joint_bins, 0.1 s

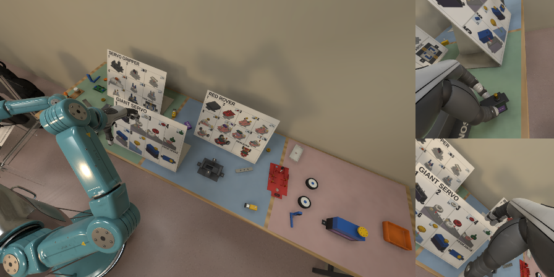R joints 140 48 -79 95 91 -101 47, 516 -252 421, 0 0 -100, 100 0 0, 96, tips 15 -12 123, 21 106 124, 4 106 125. L joints 88 46 -83 85 110 -54 -18, 556 154 38, -28 -22 -93, -61 79 0, 7, tips 15 -30 125, 15 -60 126, 6 -44 68. Torso joints 192. Base. Camera 333 -629 949, 49 17 -86, 46 -89 9

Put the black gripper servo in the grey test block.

128 128 128 128 128 128 128 255 128 128 128 128 128 128 128 128 128 132 129 129 132 127 126 135 0 128 128 128 128 128 128 128 128 128 128 128 128 128
